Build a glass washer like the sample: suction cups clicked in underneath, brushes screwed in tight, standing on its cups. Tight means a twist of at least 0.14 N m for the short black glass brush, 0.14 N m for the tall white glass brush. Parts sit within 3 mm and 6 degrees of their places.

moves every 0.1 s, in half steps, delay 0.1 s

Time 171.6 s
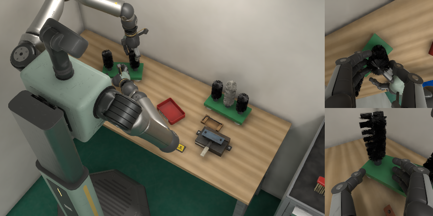C554 R423907600457538582589499547063t500459645i523540646m500540647r477540646e492876474 L449886608500600500552500415049t500533645i523475646m500466647r477473646e384775602

L498498501500440500500t500507499i500491500m500494499r500492500
L500500500500412500500t500509500i500489501m500493500r500491501
L499502498499400498500i500491501m500496500
L500500500499398498500t500503500m500499500r500496500
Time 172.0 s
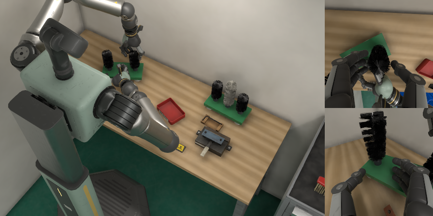C554 R423907600457538582589499547063t500459645i523540646m500540647r477540646e492876474 L450886608500600500587500451061t500539645i523466646m500460646r477465647e383779603

L497498500500396500500i500497500m500501500
L497500500500396500500t500499500m500502500
L499500498499396498500r500499500
L500500500500398500500m500501500e503508500
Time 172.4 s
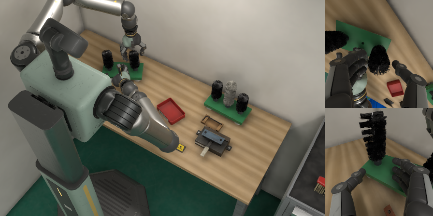C554 R423907600457538582589499546063t500459645i523540646m500540647r477540646e492876474 L449886608500600500596500526062t500541645i523462647m500461647r477462646e381785605

L497498500500396500500e506498498
L499498498500398500500e502494499
L499500498499396498500e504500499
Rr500502501 L500498500499398498500
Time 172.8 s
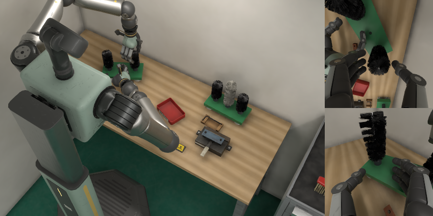C554 R423907600457538582589499547063t500459645i523540646m500540647r477540646e492876474 L449886608500600500550500586062t500540645i523461647m500461647r477462647e381786606

L497498500500398500500e504502499
L496500498500396500500
L499498498500396500500e502496499
L497500500500396500500
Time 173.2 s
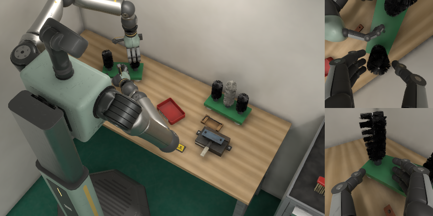C554 R423907600457538582589499546063t500459645i523540646m500540647r477540647e492875474 L449886608500600500475501597062t500540645i523461647m500461647r477462647e380786606

L500498500500398500500e502496499
L497500500499398498500e500500500
L499498498499398498500e500500500
L497500497500396500500e500500500
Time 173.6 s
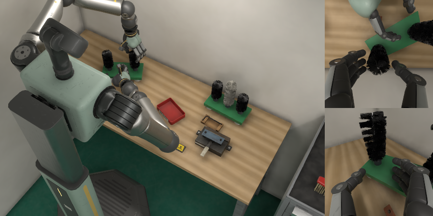C554 R423907600457538582589499546063t500459645i523540646m500540647r477540647e492876474 L449886609500600499415501552062t500540645i523461647m500461647r477462647e380786606

L499498498500396500500e506496498
L499498498500396500500e506498498
Rr500502500 L499500498500398500500e503508500
L500500497499396498500e500500500
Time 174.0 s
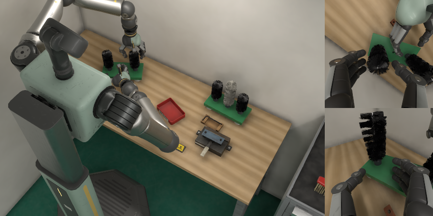C554 R423907600457538582589499546063t500459645i523540646m500540647r477540647e492875474 L449886608500600500403500477062t500540645i523461647m500461647r477462647e381785606

L499500498499396498500
L499498498500406500500
L499500498500440500500
L499498498500478500500
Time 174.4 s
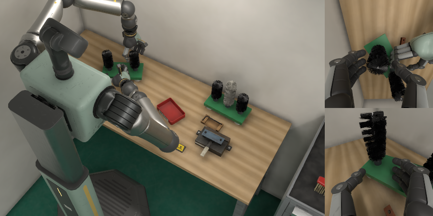C554 R423907600457538582589499547063t500459645i523540646m500540647r477540646e492875474 L449886608500600499441499419062t500540645i523461647m500461647r477462647e380788606

hold
hold
L500500500502504499500t500498500i500502500m500502500r500502500
Rr500502501 L500500500502506499500t500495500i500505500m500505500r500505500
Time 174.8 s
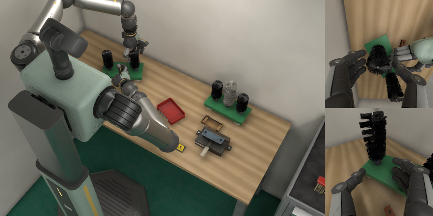C554 R423907600457538582589499547063t500459645i523540646m500540647r477540646e492875474 L449886608500600499445499417062t500540645i523461647m500461647r477462647e380789606

L499498498500508500500t500491500i500509500m500508500r500509500
L499498498500510500500t500489500i500511500m500511500r500511500
L499500498500518500500t500498500i500501500m500501500r500501500e507490496
L499500498500532500500t500498499i500499499m500501499r500499499
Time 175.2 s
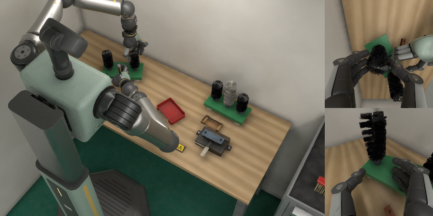C554 R423907600457538582589499547063t500459645i523540646m500540647r477540647e492875474 L449886608501600500439500421047t500533645i523470647m500467647r477471647e380788606

L499500498500562500500t500495498i500500499m500503499r500500499
L500498500500592500500t500490497i500504499m500506499r500504499
L500498500501604502500t500491498e509476492
L500498500501608502500t500489498i500506500m500509499r500505500
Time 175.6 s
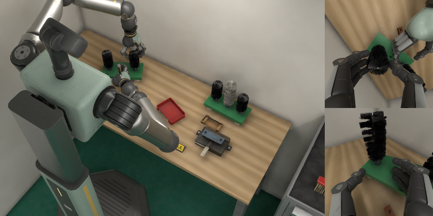C554 R423907600457538582589499546063t500459645i523540646m500540647r477540647e492875474 L449886608500600499407500463047t500531644i523471646m500466646r477471646e380785606

L500496500500608500500m500510499r500504500e512472490
L500496500500610500500m500511499r500504500
L502498499500608500500t500489497i500503499m500512498
L502498499501606502500i500503499r500503499
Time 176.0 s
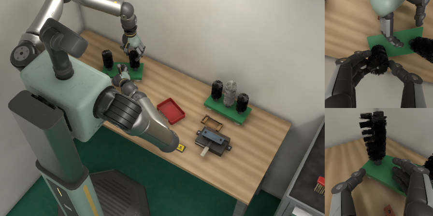C554 R423907600457538582589499546063t500459645i523540646m500540647r477540647e492876474 L449886608500600499409501542046t500530644i523474646m500467647r477475646e382779604

L500498500501608502500t500488497m500512498
L500498500500608500500e506490495
L499498498500608500500e503504500
L499498498501608502500
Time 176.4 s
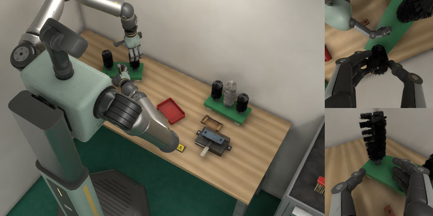C554 R423907600457538582589499546063t500459645i523540646m500540647r477540647e492876474 L449886609501600499468501595046t500530644i523475646m500467647r477476646e384775602

L499498498501608502500e506500498
L500498497501608502500e501508502
L499498498500606500500
L499498498500608500500e501506502
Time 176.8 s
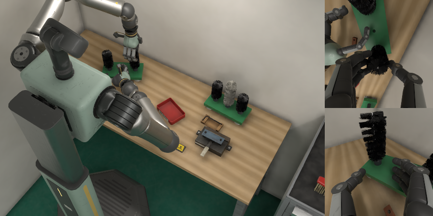C554 R423907600457538582589499546063t500459645i523540646m500540647r477540647e492876474 L450887608500600499547501588046t500530644i523475646m500467647r477476645e384776602

L499498498503608500500
L497498500503608500500e500500500
L497498497500608500500e502498499
Rr500502500 L497498500500608500500e500500500
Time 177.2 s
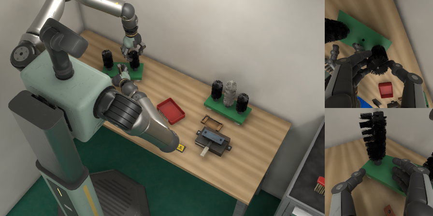C554 R423907600457538582588499547063t500459645i523540646m500540647r477540647e492876474 L450887608500600499596500527046t500530645i523475646m500467647r477476645e385776602

L497498500502608499500e498504501
L497498500502608499500e500500500
L497498500501608502500e501506502
L497498500501608502500
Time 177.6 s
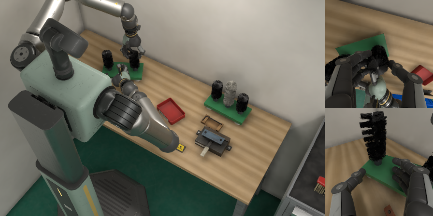C554 R423907600457538582588499547063t500459645i523540646m500540647r477540646e492876474 L450887608500600499586499449046t500530645i523475646m500467647r477476645e385775602

L497498500500608500500e500500500
L497498500500600500500
L497496500500562500500
hold
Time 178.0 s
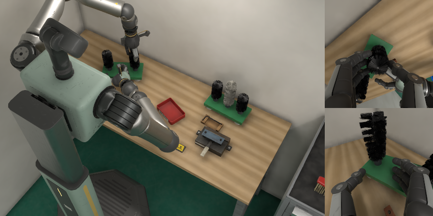C554 R423907600457538582588499547063t500459645i523540646m500540647r477541646e492875474 L449887608500600499528499404046t500530645i523475646m500467647r477476645e385775602

L498498501500504500500
hold
hold
Rr500501501 L499498498502496499500t500491498m500509499r500501500
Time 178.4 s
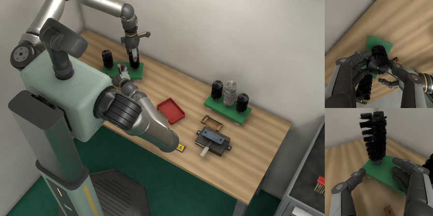C554 R423907600457538582588499547063t500459645i523540646m500540647r477541646e492875474 L449887608500600499524499403046t500530645i523475646m500467647r477476645e385774601

L499498498502494499500t500497500i500501500m500503500
L499496498500492500500t500501500i500499500m500499500r500499500
L499498498500488500500
L499498498500482500500t500501500i500499500m500499500r500499500
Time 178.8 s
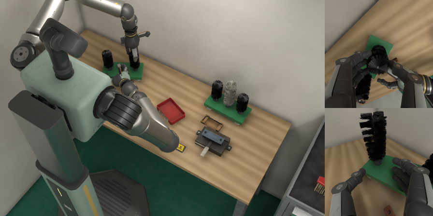C554 R423907600457538582588499547063t500459645i523540646m500540647r477540647e492875474 L449887608500600500528500404049t500532645i523475646m500466647r477475646e385774601

L499498498500470500500i500498500m500499500r500499500
Rr500501500 L499500498499438498500t500503500i500496500m500497500r500497500
L499500498499408498500t500507499i500489500m500494499r500491500
L498500501500394500500t500507500i500489501m500493500r500489501
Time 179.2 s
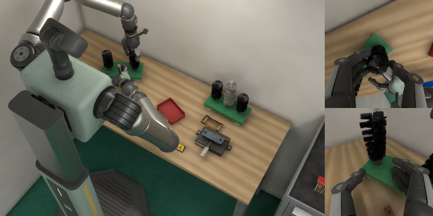C554 R423907600457538582588499547063t500459645i523540646m500540647r477540647e492875474 L449886608501600500560499420052t500533645i523472646m500464647r477473646e384776602

L500500500500392500500m500496500
L500500500499392498500m500499500r500495501
L499498498499392498500m500502500r500497500
Rr500500501 L499498498500392500500t500501500
